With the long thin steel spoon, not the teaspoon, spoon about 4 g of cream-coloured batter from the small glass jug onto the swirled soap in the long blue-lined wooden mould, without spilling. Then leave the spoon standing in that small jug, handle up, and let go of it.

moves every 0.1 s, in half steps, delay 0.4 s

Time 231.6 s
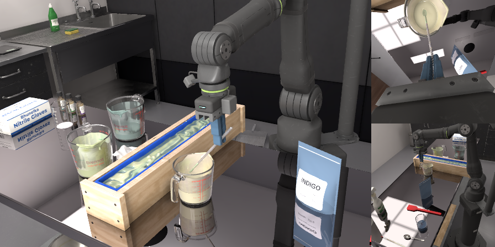C526 R514619465509600497557498582006

R502512500504500504500
R510520492527500533500
R521530481550500563500
R537520467562498584500
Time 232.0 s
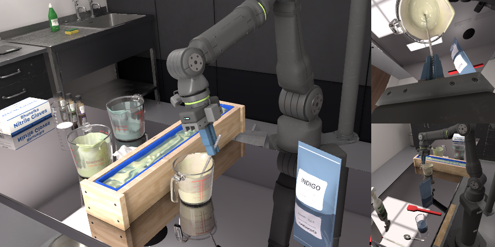C526 R511628467524596485557499582006

R543510463565498590500
R535522473563498590500
R518532485558500586500
R512504492535500553500
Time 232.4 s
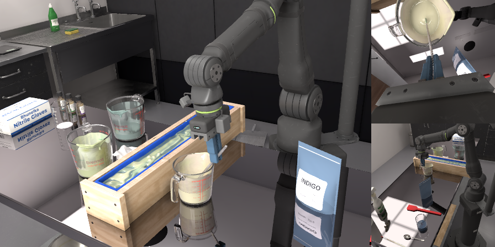C526 R513633466502600504557496582006

R512472492
R506468498502500502500
hold
hold
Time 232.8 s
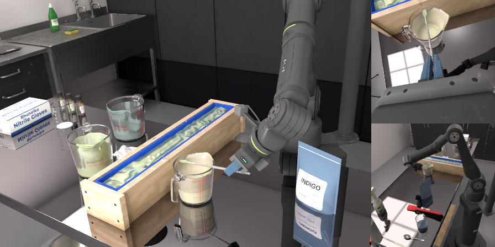C526 R519637460444570545559496580006

hold
hold
hold
hold
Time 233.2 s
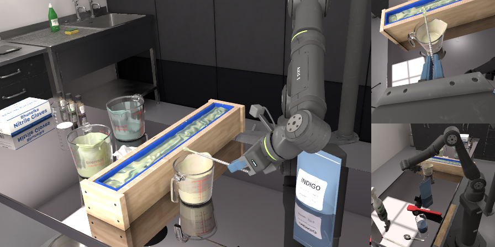C526 R521633459438562548559497580006

hold
hold
hold
hold
